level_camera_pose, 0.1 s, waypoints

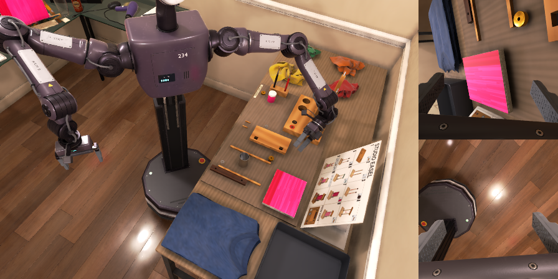R -436 906 574, 0 100 0, -95 0 -30, 110. L 459 1077 788, -60 59 -54, 47 81 36, 110. Base. Camera 2000, 3 80 61, 100 -3 0
R391726393500600500405500470110 L615769447440559446547581536110 B500500500

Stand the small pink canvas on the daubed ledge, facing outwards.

R391727393500600500405500470110 L614771443441550437537587533110
